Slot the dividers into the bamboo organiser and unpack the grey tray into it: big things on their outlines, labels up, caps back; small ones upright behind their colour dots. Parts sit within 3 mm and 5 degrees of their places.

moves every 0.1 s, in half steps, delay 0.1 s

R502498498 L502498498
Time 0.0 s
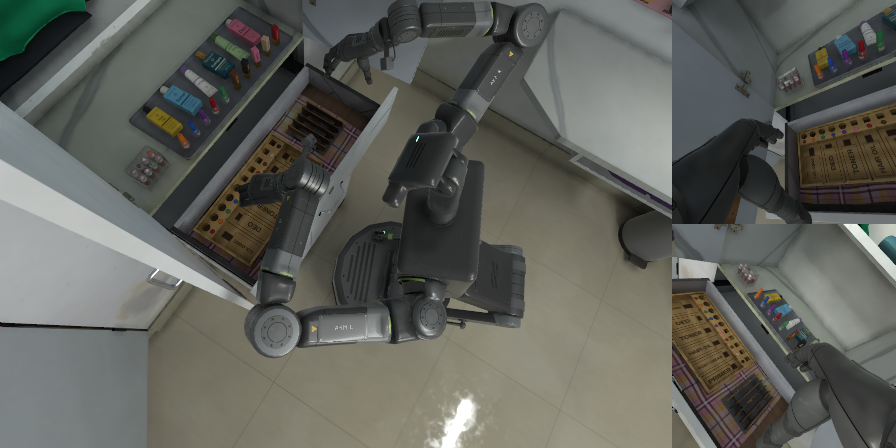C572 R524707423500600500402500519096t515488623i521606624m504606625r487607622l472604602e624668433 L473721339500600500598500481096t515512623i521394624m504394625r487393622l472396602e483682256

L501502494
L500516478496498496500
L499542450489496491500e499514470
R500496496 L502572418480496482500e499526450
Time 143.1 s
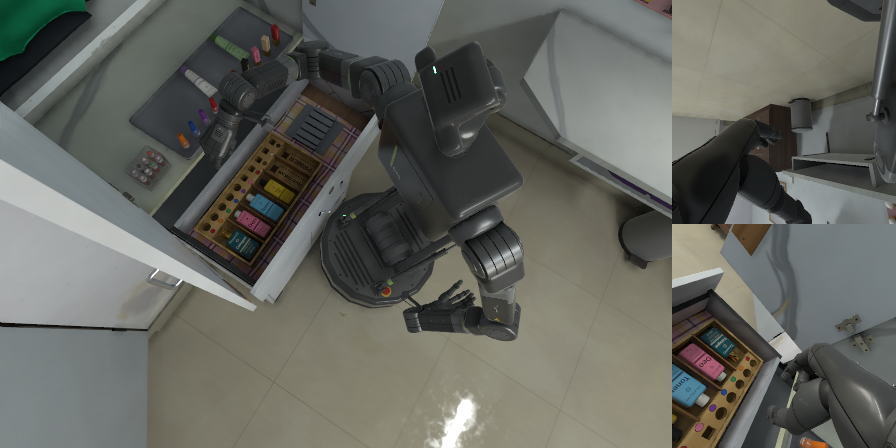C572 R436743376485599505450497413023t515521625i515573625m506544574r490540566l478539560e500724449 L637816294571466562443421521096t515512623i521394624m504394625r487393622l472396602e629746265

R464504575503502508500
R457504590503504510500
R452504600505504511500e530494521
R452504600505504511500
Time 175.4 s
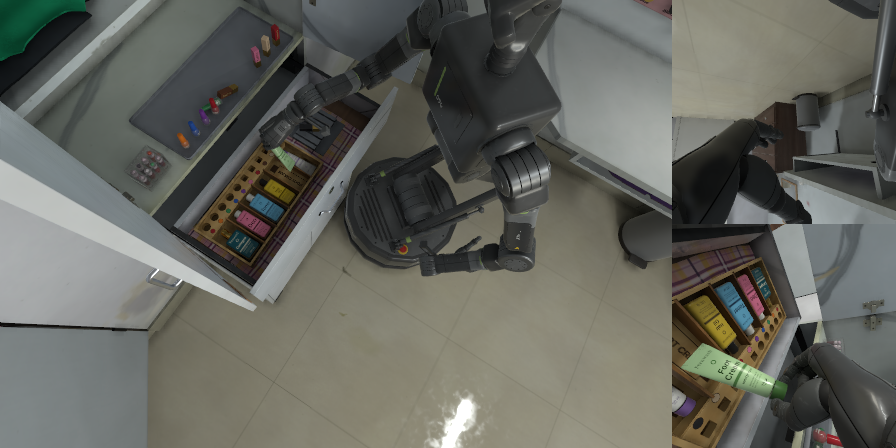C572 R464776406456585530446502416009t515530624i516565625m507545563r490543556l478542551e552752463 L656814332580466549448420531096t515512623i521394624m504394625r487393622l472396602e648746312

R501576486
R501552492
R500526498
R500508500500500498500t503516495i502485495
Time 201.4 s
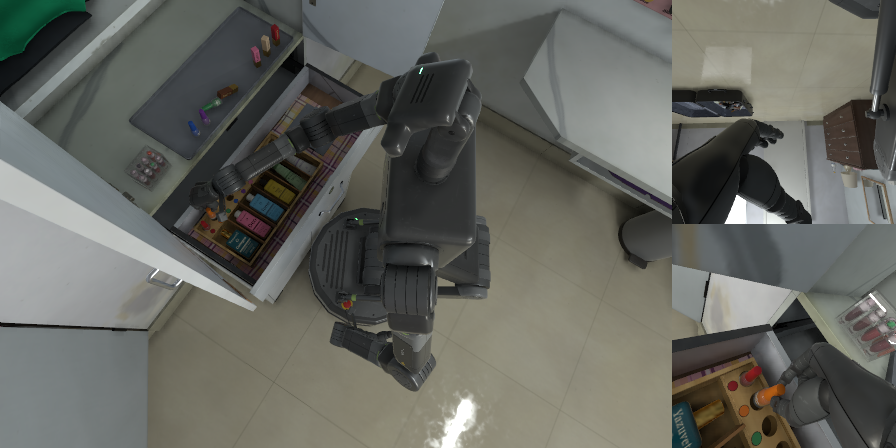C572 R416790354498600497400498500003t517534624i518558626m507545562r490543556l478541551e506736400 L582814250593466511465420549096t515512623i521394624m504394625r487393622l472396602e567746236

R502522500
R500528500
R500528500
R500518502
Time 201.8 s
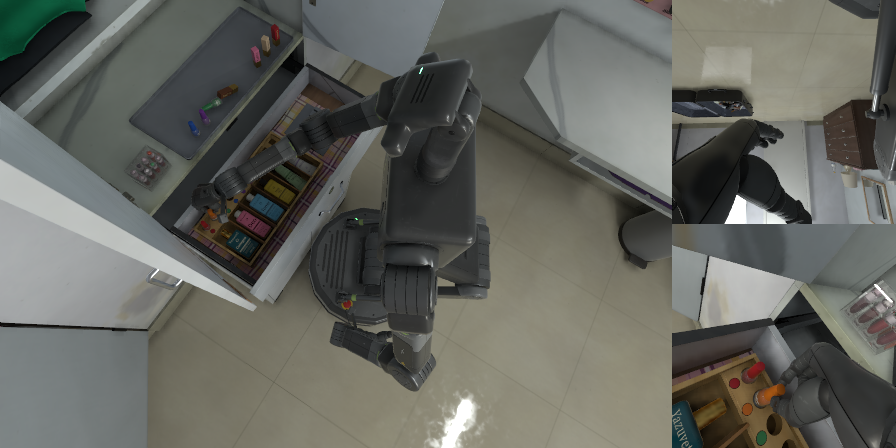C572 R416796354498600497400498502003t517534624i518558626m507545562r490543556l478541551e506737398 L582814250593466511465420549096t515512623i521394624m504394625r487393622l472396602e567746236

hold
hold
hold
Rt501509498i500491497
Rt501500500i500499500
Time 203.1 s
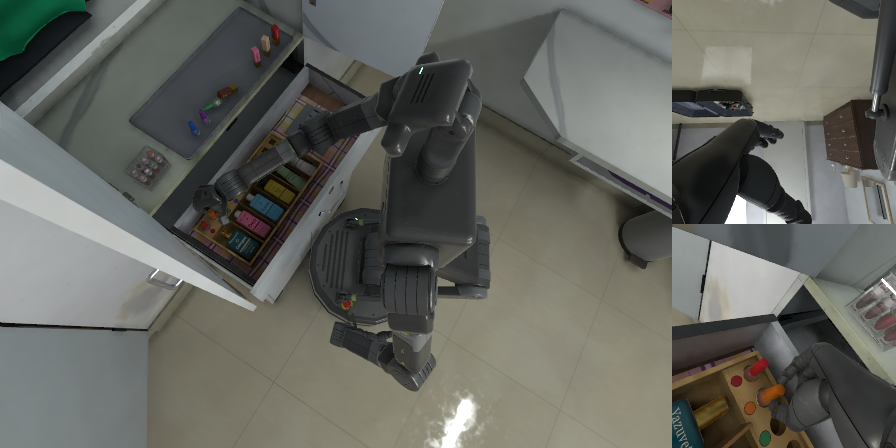C572 R416797354498600497400498502014t516526624i516566625m507544567r490542559l478541554e506737398 L582814250593466511465420549096t515512623i521394624m504394625r487393622l472396602e567746236

R500486502m500500502r500499505l500500503
R500464502m500500502r500501503l501500502
R499440514t499498500i499502500m500500502r500500502
R495424534m500500503r500500502
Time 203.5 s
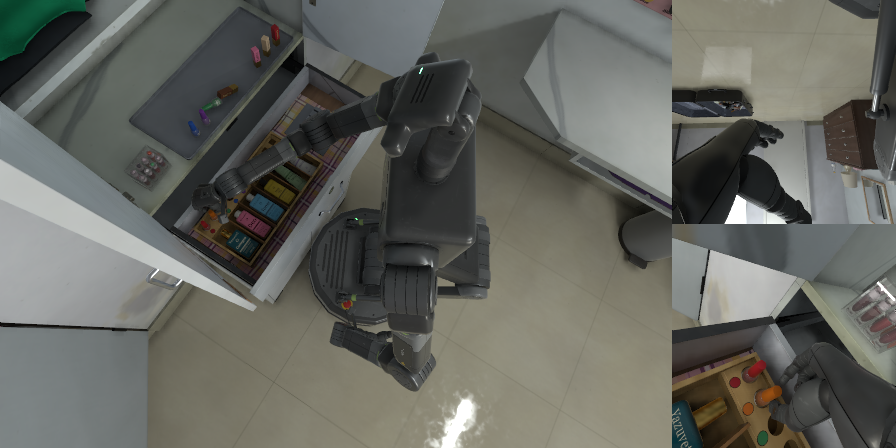C572 R416792354498600497400498502014t516527624i516567625m507544571r490540564l479540558e506736400 L582814250593466511465420549096t515512623i521394624m504394625r487393622l472396602e567746236

R491416549500498500500l500500501e491476553
R490414555t500499500
R490414557500498498500
R490412557500498498500
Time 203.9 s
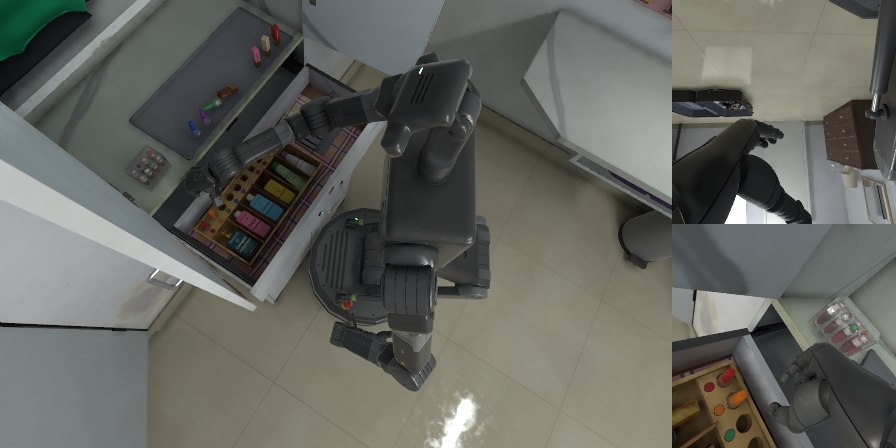C572 R414775364498600497400498501017t515525624i515569625m507544574r490540566l479539559e504730411 L582814250593466511465420549096t515512623i521394624m504394625r487393622l472396602e567746236

R490414557
R490414561502498498500
R489424567
R486432575500496500500
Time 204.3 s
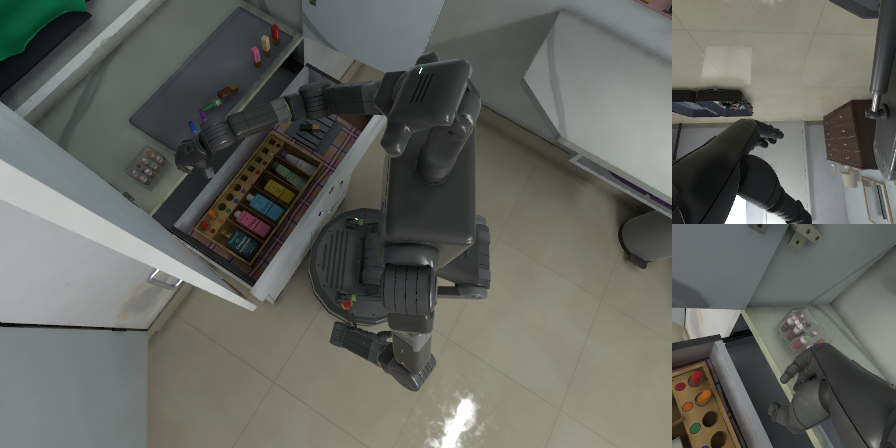C572 R412756377499600499400499499017t515525624i515569625m507544574r490540566l479539559e502723420 L582814250593466511465420549096t515512623i521394624m504394625r487393622l472396602e567746236

R485450585500496500500
R484472595502498498500
R484494599502498498500e508474537
R482504599
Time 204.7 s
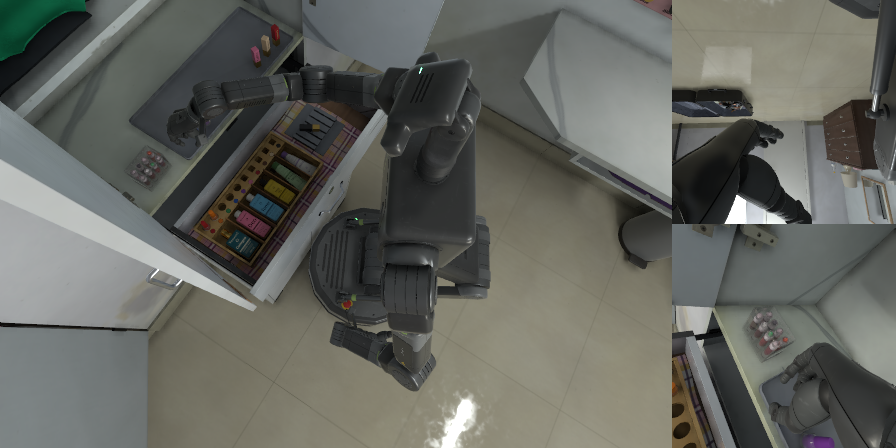C572 R408748395500600499400500497017t515525624i515569625m507544574r490540566l479539559e503717428 L582814250593466511465420550096t515512623i521394624m504394625r487393622l472396602e567746236

R485506585500496500500
R490506563
R494502538502498500500
R496500516
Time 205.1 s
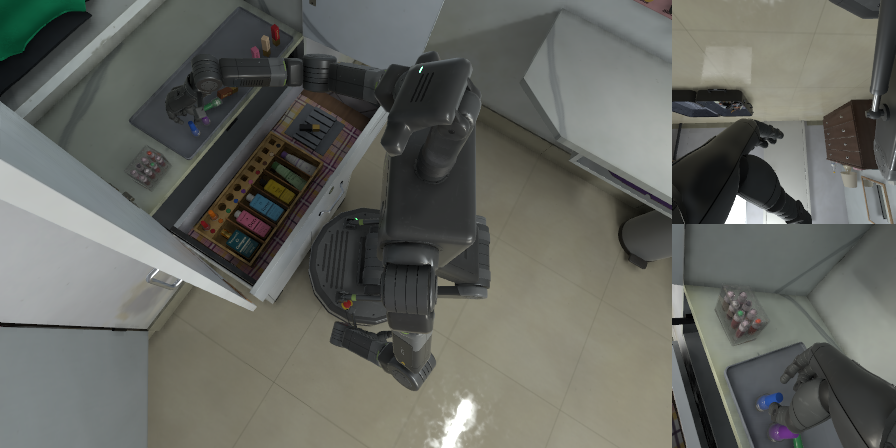C572 R405749411500600499400500495017t515525624i515569625m507544574r490540566l479539559e504715432 L582814250593466511465420550096t515512623i521394624m504394625r487393622l472396602e567746236

hold
hold
hold
hold
R502500498
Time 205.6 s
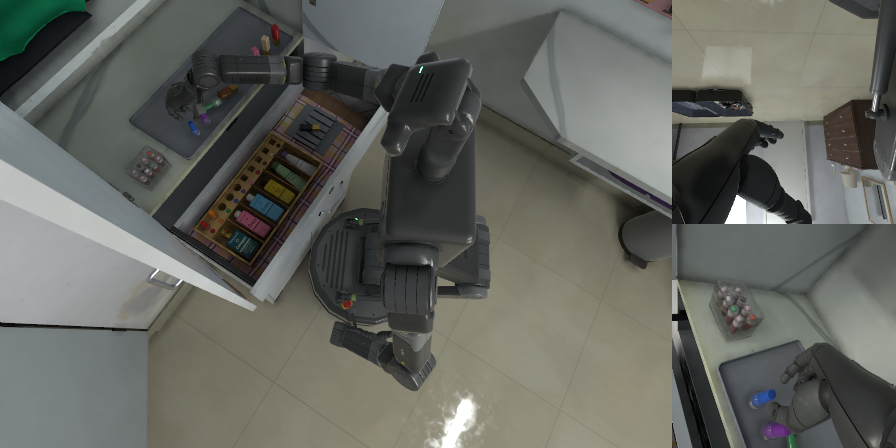C572 R405749412500600500400500495017t515525624i515569625m507544574r490540566l479539559e504714432 L582814250593466511465420550096t515512623i521394624m504394625r487393622l472396602e567746236

hold
R500500498
hold
hold
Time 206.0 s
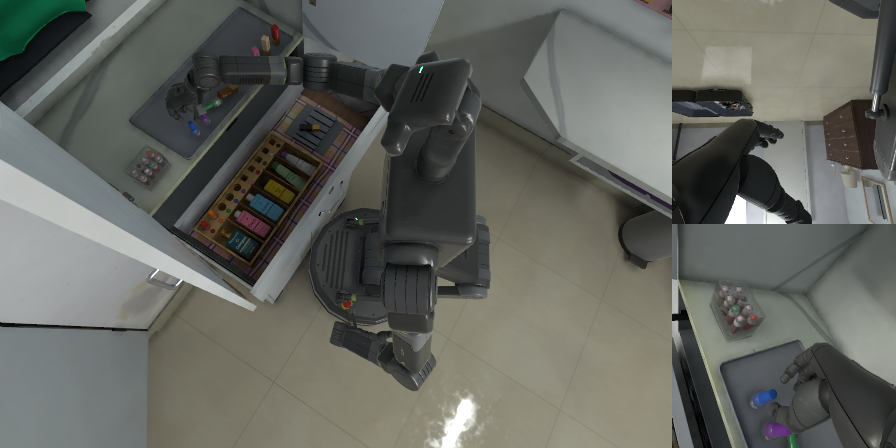C572 R405750412500600500400500495017t515525624i515569625m507544574r490540566l479539559e504715431 L582814250593466511465420550096t515512623i521394624m504394625r487393622l472396602e567746236

hold
R500514500t500505500i500495500
R500528498
R500534498t500505500i500495500
R500530500t500504500i501494500
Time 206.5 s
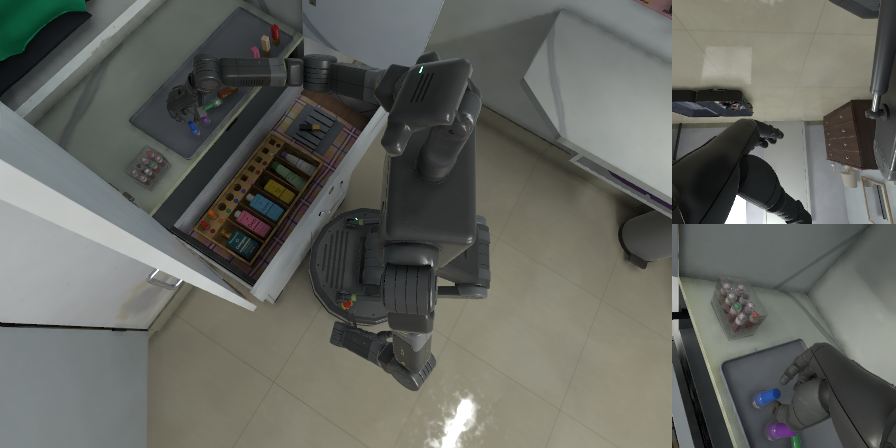C572 R405753411500600500400500495011t515529624i515565625m507544574r490540566l479539559e504716431 L582814250593466511465420550096t515512623i521394624m504394625r487393622l472396602e567746236

R500518500t500504500i501495500
Rt500504500i501494500
Rt500502500i500498500
Rt501505498i501494498r500500499
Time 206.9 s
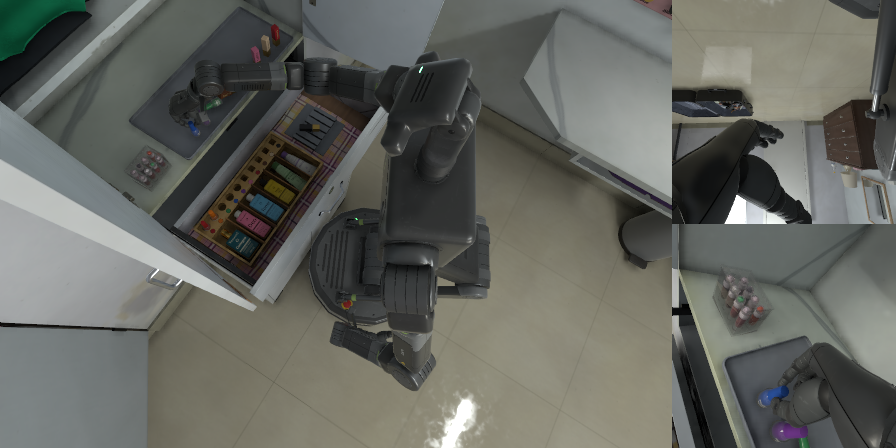C572 R405757411500600500400500495005t515532625i516560626m507544574r490540566l479539559e505717430 L582814250593466511465420550096t515512623i521394624m504394625r487393622l472396602e567746236

R500496498t501512496i502488495m500500497r500500497l500500498
R505480492t502517494i503483493l501500497
R512464479m500500497r500500497
R527470448m500500497r500500497l501501498
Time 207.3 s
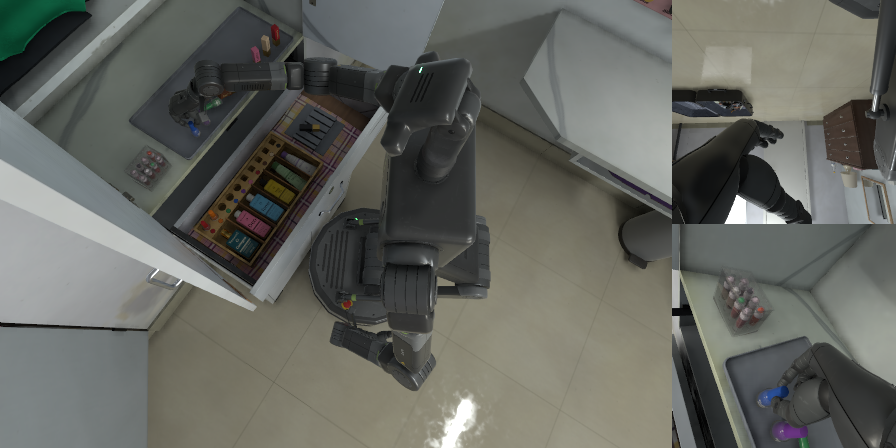C572 R405755411500600500400500494003t515533624i516559625m507544571r490540564l479539558e505717430 L582814250593466511465420550096t515512623i521394624m504394625r487393622l472396602e567746236

R544490418m500500497r500500497l500500498
R550510405m500500497r500500497l500500498
R547526408e514530485
R540554422m500500497r500501497l500501498e516534482
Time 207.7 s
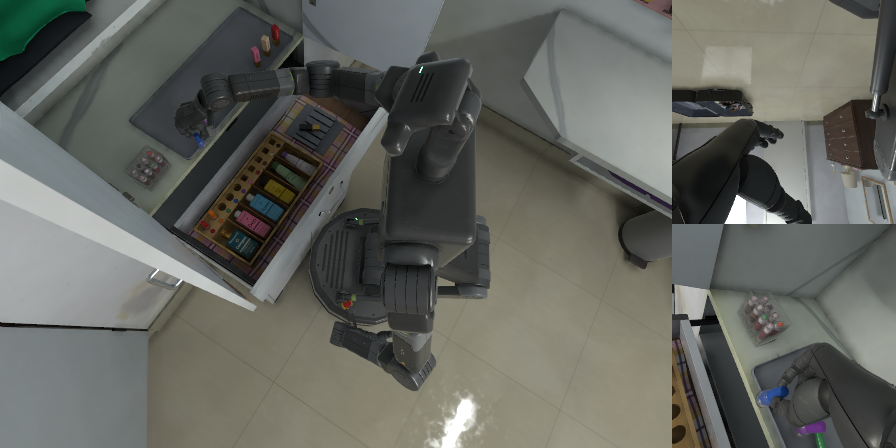C572 R414753394499600500400499495003t515533624i516559625m507544568r491540560l479540554e508723429 L583814250593466511465420550096t515512623i521394624m504394625r487393622l472396602e567746236

R535578435498500498500
R532590445m500500497l500501498
R529592447r499501498l500501498
R527594450
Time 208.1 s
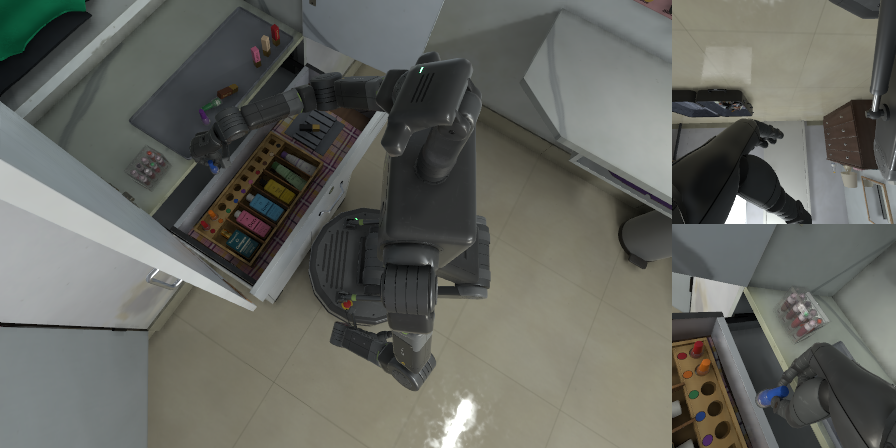C572 R421767381500600500400500495003t515533624i516559625m507544565r491541558l479541553e512729425 L582814250593466511465420549096t515512623i521394624m504394625r487393622l472396602e567746236

R523590454m500501499r499501499
R517572468
R512550481
R505526492r500502499
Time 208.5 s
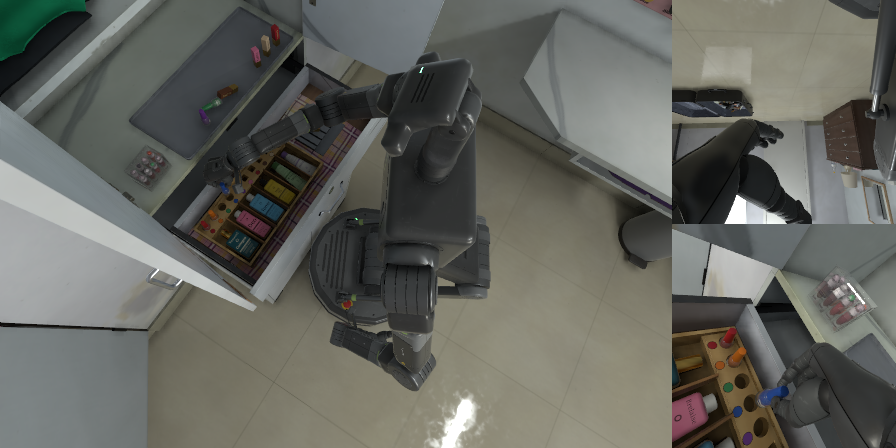C572 R427787371500600500400500495004t515533624i516559625m507545563r490542556l478542551e517738417 L582814250593466511465420549096t515512623i521394624m504394625r487393622l472396602e567746236

hold
R500500500
R500500502
hold
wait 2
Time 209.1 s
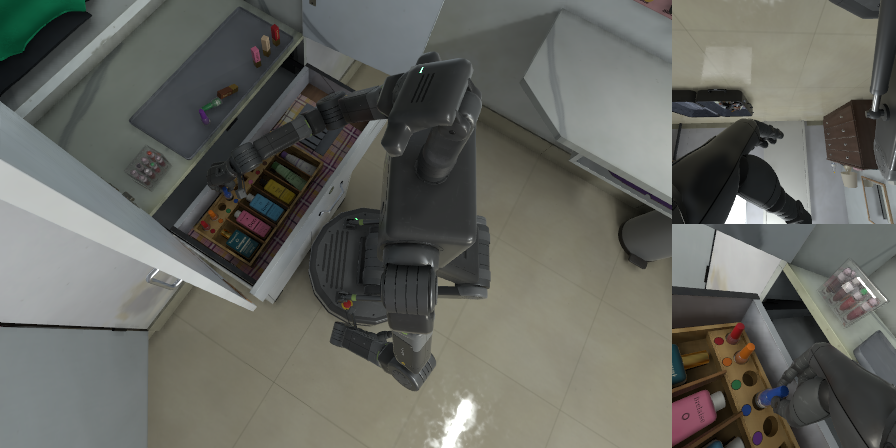C572 R427790371500600500400500495004t515533624i516559625m507545563r490543555l478542551e517739417 L583814250593466511465420549096t515512623i521394624m504394625r487393622l472396602e567746236

hold
R498498502
hold
hold
R500498502
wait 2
R502506500502498502500
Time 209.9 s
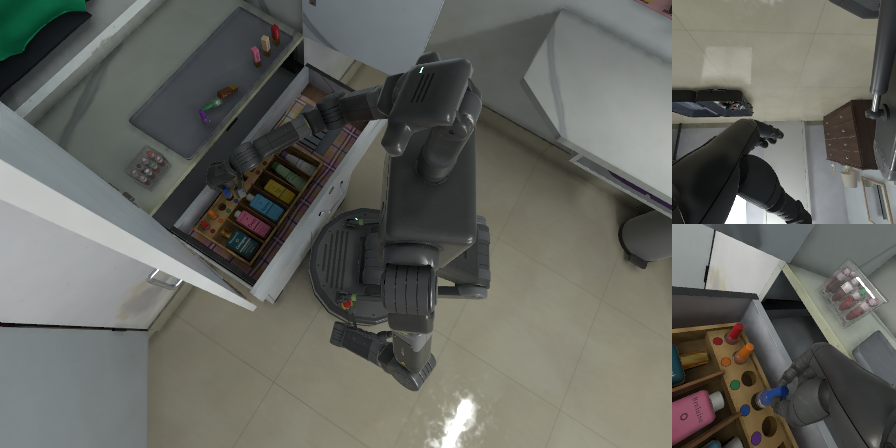C572 R427789371500600500400500495004t515533624i516559625m507545563r490543555l478542551e517738417 L583814250593466511465420549096t515512623i521394624m504394625r487393622l472396602e567746236

R502514500
R502522502
R502524502
R502528500
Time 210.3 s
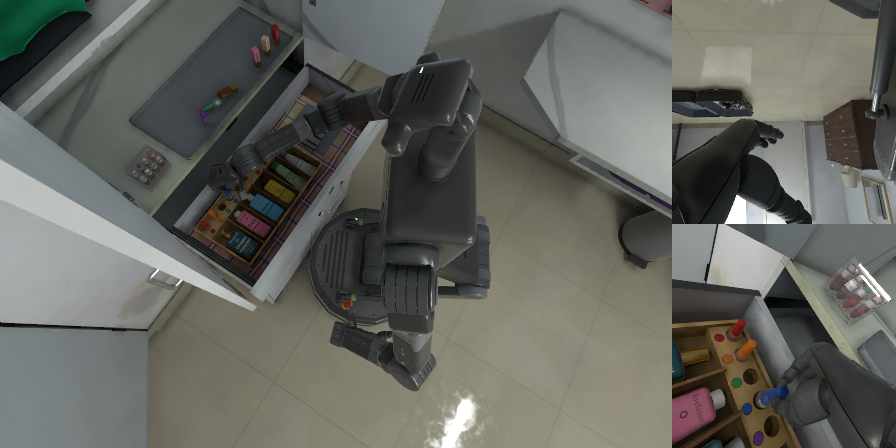C572 R427793371499600501400499494004t515533624i516559625m507545563r490543555l478542551e518739416 L583814250593466511465420549096t515512623i521394624m504394625r487393622l472396602e567746236

R500526500e500502496
R500516500e498500500
R498504502
hold
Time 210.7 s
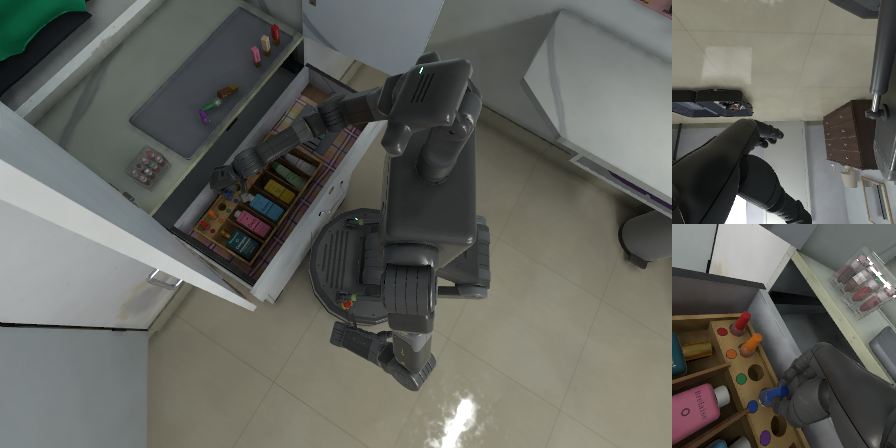C572 R427797371499600501400499494004t515533624i516559625m507545563r490543555l478542551e518740416 L583814250593466511465420549096t515512623i521394624m504394625r487393622l472396602e567746236

hold
Rt502512496i502489496
Rt500504499i500496499
Rt500499500i500501500
Rt500499500
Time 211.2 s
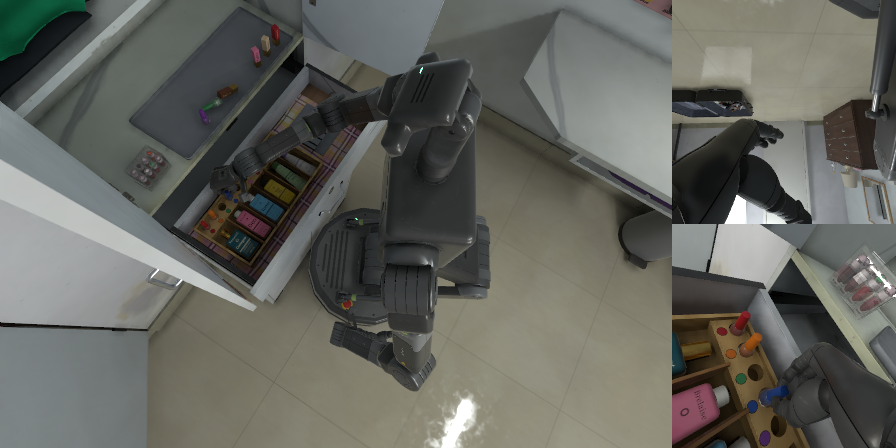C572 R427797371499600501400499494004t516533624i517559625m507545563r490543555l478542551e518740416 L583814250593466511465420549096t515512623i521394624m504394625r487393622l472396602e567746236

Rt500498500i500501500
Rt500498500i500502500
Rt500496500i500504500
Rt500497500m500500502r500499501l500499501
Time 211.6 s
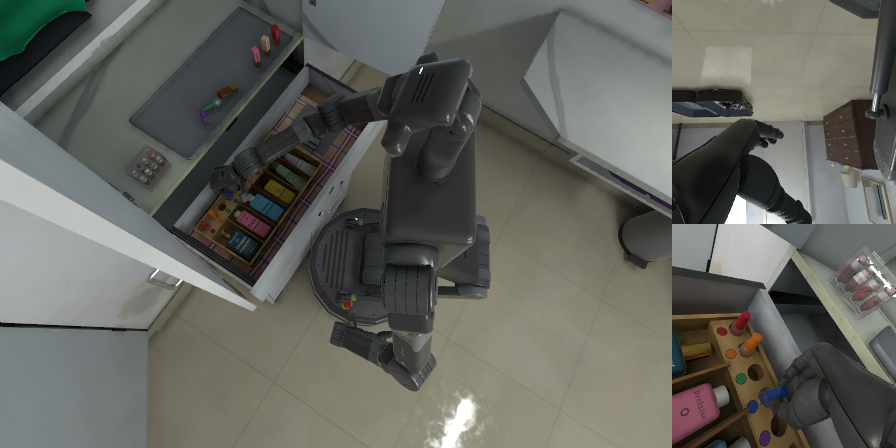C572 R427797371499600501400499494008t515530624i516562625m507545563r490543555l478542551e518740416 L583814250593466511465420549096t515512623i521394624m504394625r487393622l472396602e567746236

Ri499503500m500499505r500499502
Ri499502500m500498507r500498506l501498505
R500496500t500499500i499502500m499499507r500499504l501499504
R500476500m499499504r500499506l501498504
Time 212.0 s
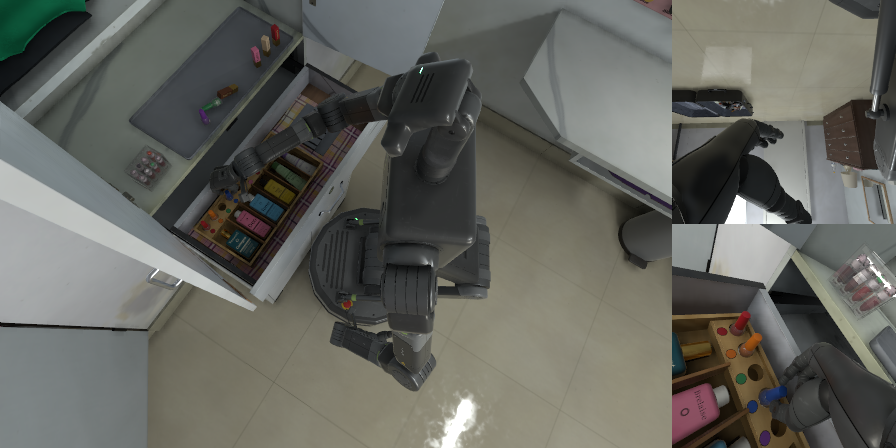C572 R427797371499600501400499494012t515528624i516566625m507543569r490541560l478540554e518740416 L583814250593466511465420549096t515512623i521394624m504394625r487393622l472396602e567746236

R498454504t500497500i500503500m500500502r500499505l501499503
R494430519m500500502
R490418535l500500502
R486410543m500500502r500500501
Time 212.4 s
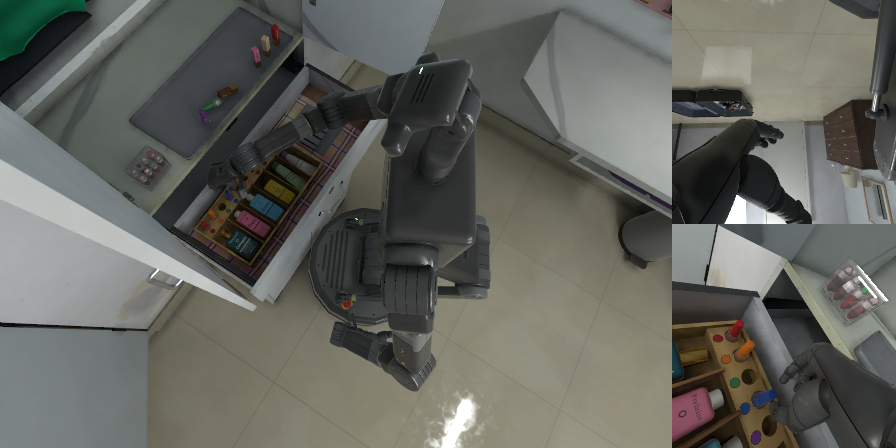C572 R427786374499600501400499494016t515525624i516569625m506543573r490540565l479538558e517736421 L583814250593466511465420549096t515512623i521394624m504394625r487393622l472396602e567746236

R485410545
R485410547l500501501
R487410547e484458537
R487412547
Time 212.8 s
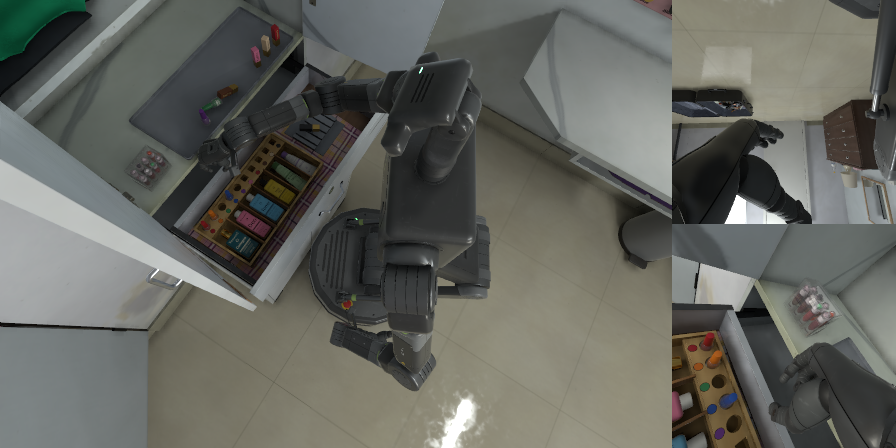C572 R424769382499600501400499494016t515525624i516569625m506543574r490540566l479539559e514731426 L583814250593466511465420549096t515512623i521394624m504394625r487393622l472396602e567746236

R485414553
R482426562
R478442574
R475470588500502498500
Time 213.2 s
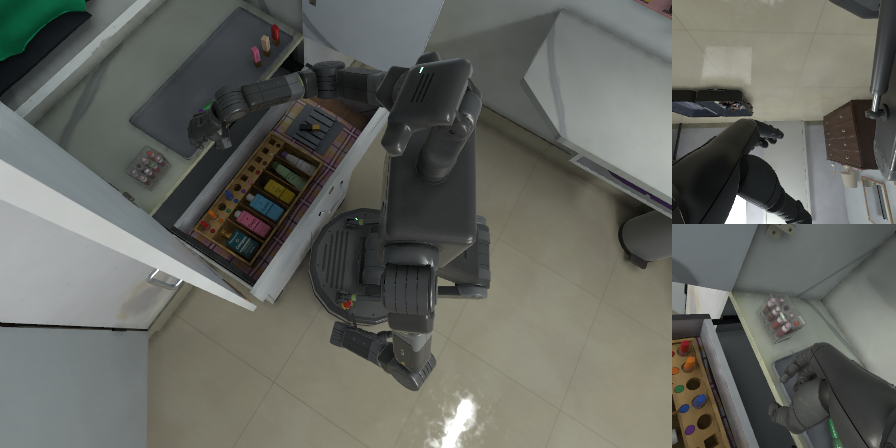C572 R421752393499600501400499494016t515525624i516569625m506543574r490540566l478539560e512722433 L583814250593466511465420549096t515512623i521394624m504394625r487393622l472396602e567746236

R472492594
R472506594
R475506590
R481506568
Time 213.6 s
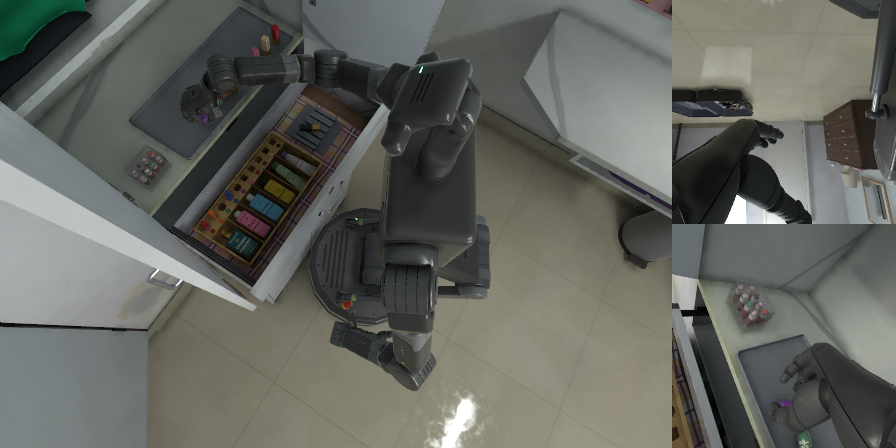C572 R414749415500600500400500495016t515525624i516569625m506543574r490540566l478539560e512716439 L582814250593466511465420550096t515512623i521394624m504394625r487393622l472396602e567746236

R485502547
R492500523500500500500
R497500508
hold
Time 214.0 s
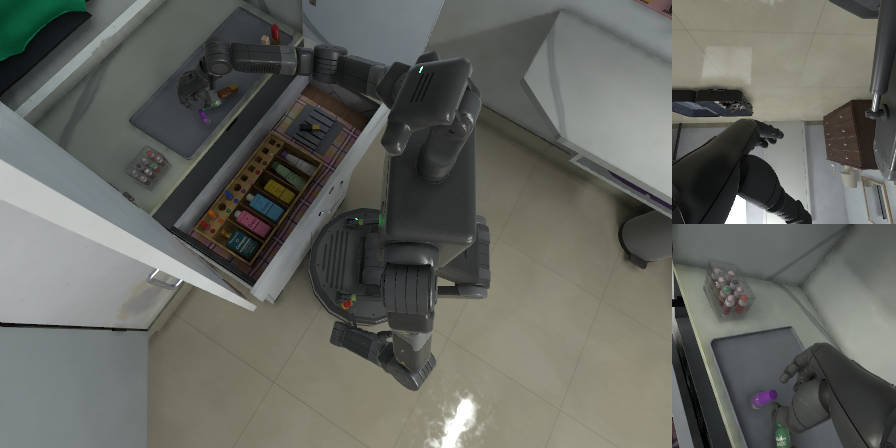C572 R412749423500600500400500494016t515525624i516569625m506543574r490540566l478539560e511715439 L582814250593466511465420550096t515512623i521394624m504394625r487393622l472396602e567746236

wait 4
R500498498
hold
hold
hold
R500516498t500504500i500495500
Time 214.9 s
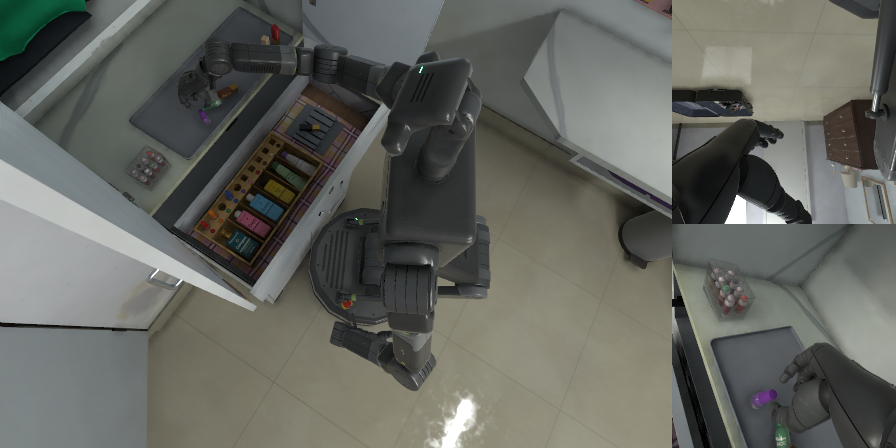C572 R412749423500600500400500494016t515525624i516569625m506543574r490540566l478539560e511715439 L582814250593466511465420550096t515512623i521394624m504394625r487393622l472396602e567746236

R500530498
R500536498i500495500
R500528500t500503500i500495500
R500516500t500503500i500495500
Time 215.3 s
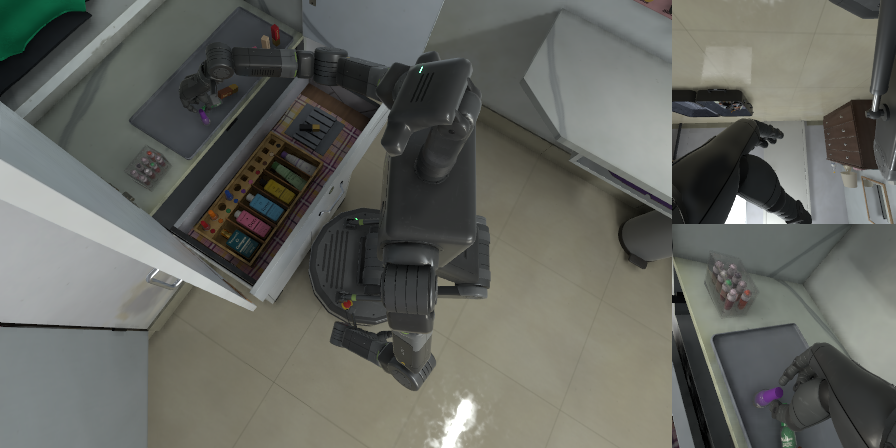C572 R412755423500600500400500494010t515528624i516564626m507543574r490540566l478539560e512717438 L582814250593466511465420550096t515512623i521394624m504394625r487393622l472396602e567746236

R500504500t500503500i500495500
Rt500503500i501494500
Rt500504500i500498500
R500496498t500503499i501495498
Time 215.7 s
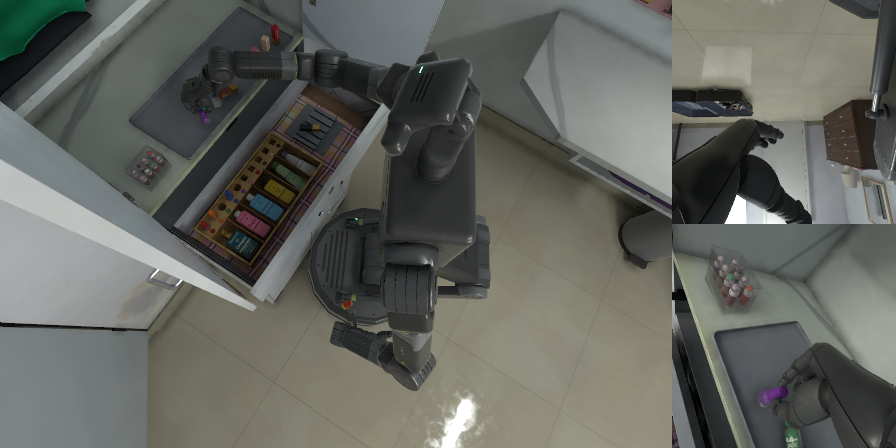C572 R412757423500600500400500494005t515531624i516559626m506543574r490540566l478539560e512718438 L582814250593466511465420550096t515512623i521394624m504394625r487393622l472396602e567746236

R505480490t501510497i502489496m500500497r500500498l501500498
R510464477t502516494i503483493r500500497
R526470446m500500497r500500497l501500497
R541490416t501516495i502483494m500500497r500500497e514514501
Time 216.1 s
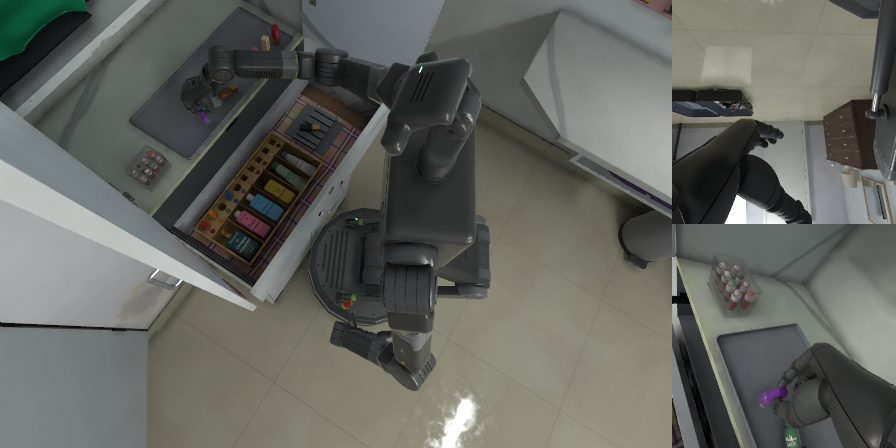C572 R413753420500600500400500494003t515532624i517558625m507543572r490540564l479539558e512717438 L582814250593466511465420550096t515512623i521394624m504394625r487393622l472396602e567746236

R546510400m500500497r500500497l501500498e517524496
R544526406m500500497r500500497l500500498
R538554417t502517495m500500497r500500497l500500498
R533578431
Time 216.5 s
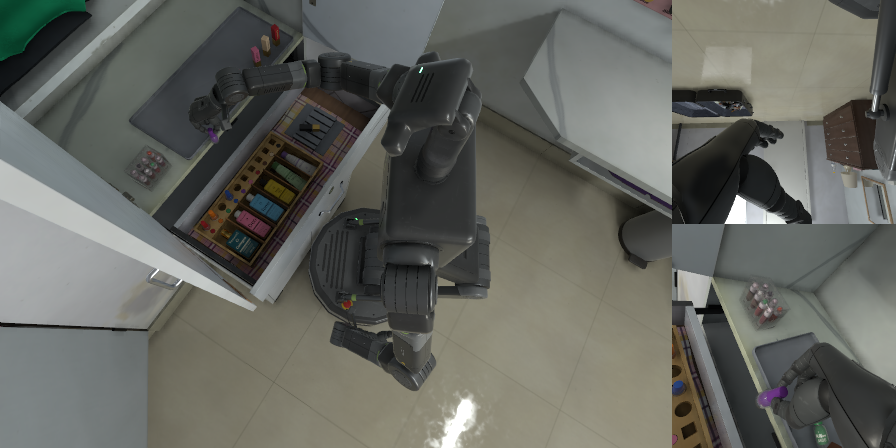C572 R422754402500600500400500495003t515532624i516557626m507543569r490540561l479539555e515722437 L583814250593466511465420550096t515512623i521394624m504394625r487393622l472396602e567746236

R528590441m500500497r500501497l500501498
R528594443
R525592448
R523590452m500501498r499501499l500501498
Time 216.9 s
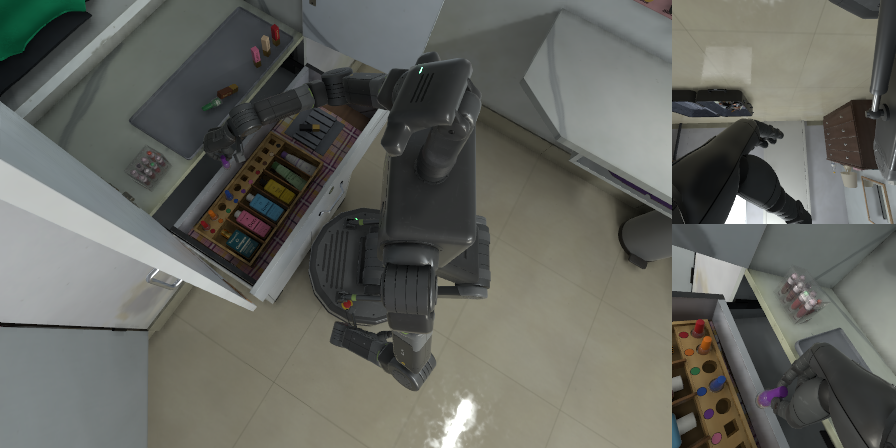C572 R429772388500600500400500495003t515532624i516557626m507543565r490541558l479540553e520732431 L583814250593466511465420550096t515512623i521394624m504394625r487393622l472396602e567746236

R515572467
R510550481
R505526492m500501499r500502499
R502512496
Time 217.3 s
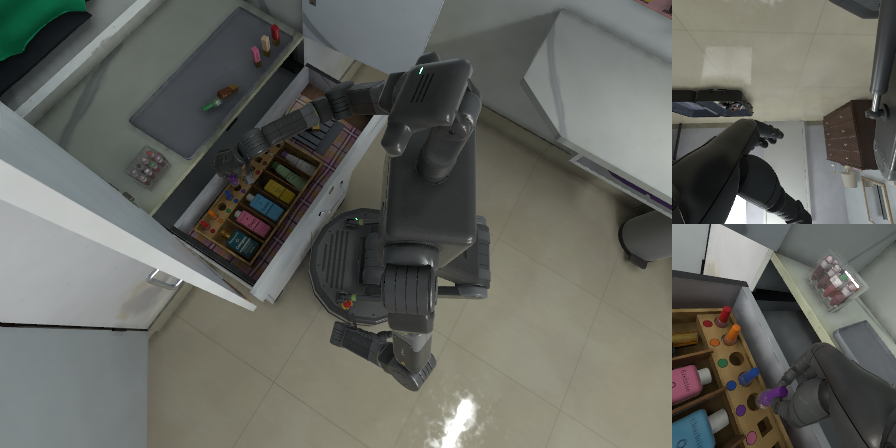C572 R433789381500600500400500495004t515532624i516557626m507545563r490542557l478541551e523739425 L583814250593466511465420549096t515512623i521394624m504394625r487393622l472396602e567746236

hold
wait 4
R498498502
hold
hold
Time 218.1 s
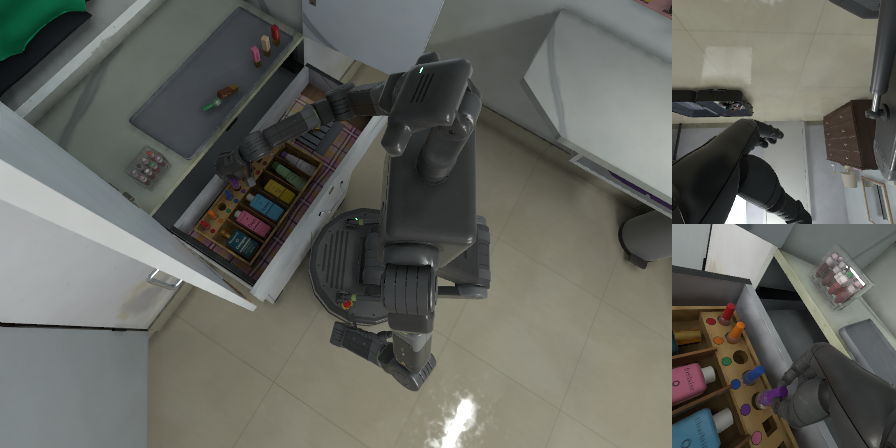C572 R433789380500600500400500495004t515532624i516557626m507545563r490543556l478541551e523739425 L583814250593466511465420550096t515512623i521394624m504394625r487393622l472396602e567746236

hold
R500504502498498502500
R500510504496498502500
R500518504496500502500
R500524502
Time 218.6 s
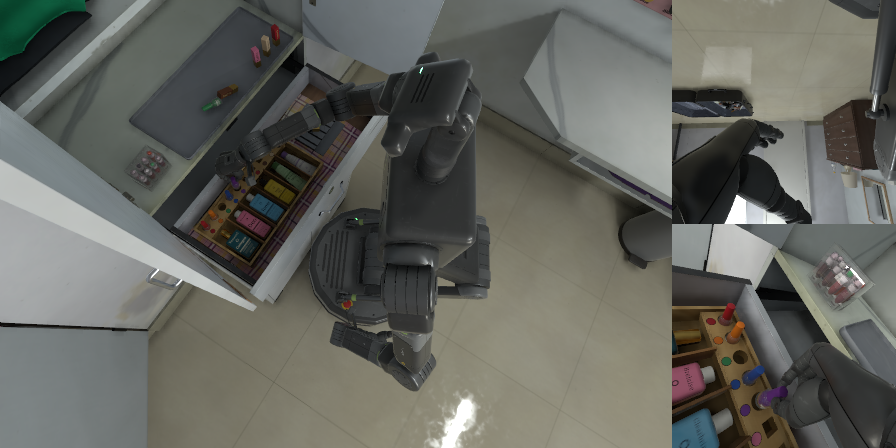C572 R433791381499600499400499494004t515532624i516557626m507545563r490543556l478541551e524739425 L583814250593466511465420549096t515512623i521394624m504394625r487393622l472396602e567746236

R500528500
R500528500
R500518500t503517494
hold
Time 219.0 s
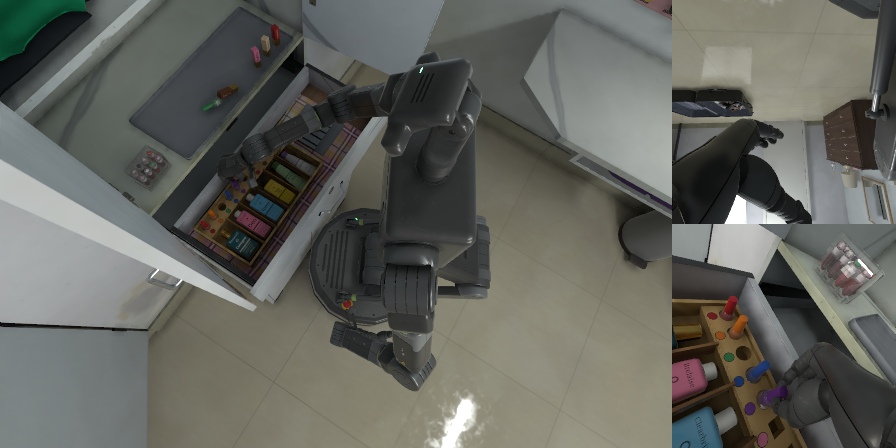C572 R433797381499600498400499494004t515532624i516557626m507545563r490543556l478541551e525740424 L583814250593466511465420549096t515512623i521394624m504394625r487393622l472396602e567746236

hold
hold
Rt501508498i501492497
Rt499500500i500499500
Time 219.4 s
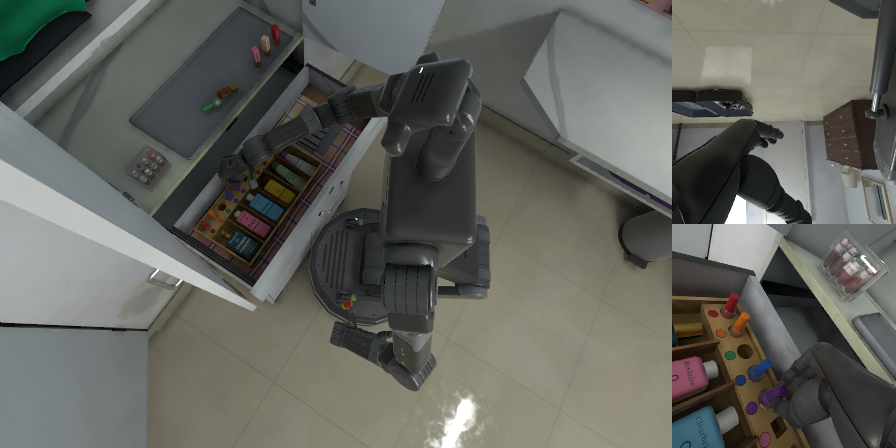C572 R433797381499600498400499494004t516533624i516558626m507545563r490543556l478541551e525740423 L583814250593466511465420549096t515512623i521394624m504394625r487393622l472396602e567746236

Rt500499500i500501500
Rt500499500i500501500
Rt500498500i500502500
Rt500498500i499502500
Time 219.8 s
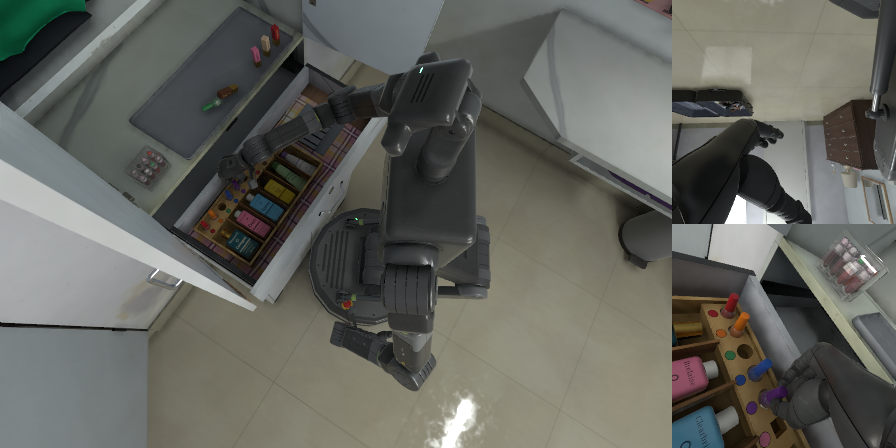C572 R433797381499600498400499494007t515530624i516560626m507545563r490543556l478541551e525740424 L583814250593466511465420549096t515512623i521394624m504394625r487393622l472396602e567746236

Rt500494500i499507499m500498503r500498503l500500502
Rt500496500m500499504r500497504l500499503
Rt500499500m500499507r500498507l501498506
hold
